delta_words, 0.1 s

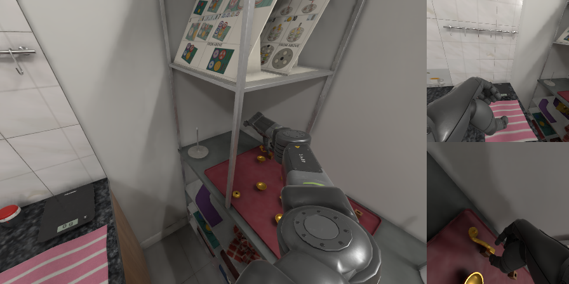R 330 528 710, 18 95 -26, 82 0 57, 11, tips 15 28 124, 15 65 126, 6 43 74, -10 40 66, -21 39 60. L -438 218 -116, 42 71 56, 65 20 -74, 40, tips 15 -20 124, 21 -74 125, 4 -74 125, -12 -75 122, -27 -77 109. Base. Head -47 33. Camera 584, 1 56 83, 100 -1 0

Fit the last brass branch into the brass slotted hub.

R left 1 down 14 away 1 tipaway 0 close 1t500501500i499500500m500500500r500500500l500500500 L right 0 open 1t500500500i500500500m500500500r500500500l500499500 B500500500
